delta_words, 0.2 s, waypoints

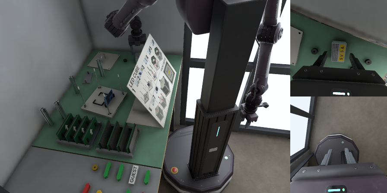R 511 1132 823, 0 100 0, 21 0 -98, 40. L -108 848 1220, 0 100 0, 100 0 3, 72. Base. Camera 1724, -6 72 69, 100 8 0

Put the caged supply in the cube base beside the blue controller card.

R right 0 L down 8 near 1 B500500500
